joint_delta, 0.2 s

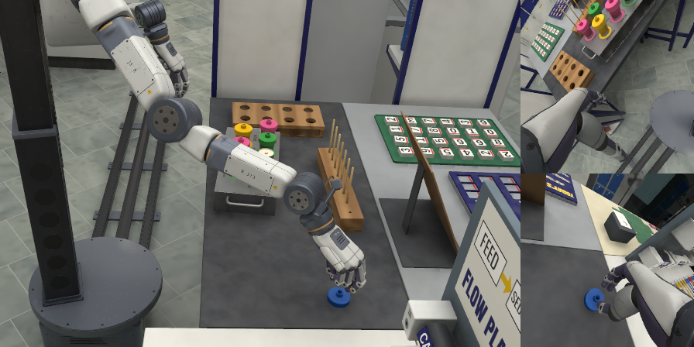R joints 28 43 16 36 19 -43 17, 505 -757 60, 5 0 -100, 58 -82 3, 27, tips 15 26 124, 24 68 125, 6 68 125, -10 40 66, -21 39 60. L joints 14 36 -61 139 18 -94 37, 266 83 130, -23 18 -96, -78 55 29, 96, tips 15 12 123, 21 -106 124, 4 -106 125, -13 -107 122, -28 -104 102. Torso joints 849. Base. Camera 1 -1544 953, 29 77 -57, 95 -30 7

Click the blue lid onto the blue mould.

R502501499497500501499501t500500500i500501500m500500500r500500500l500500500 B500500500
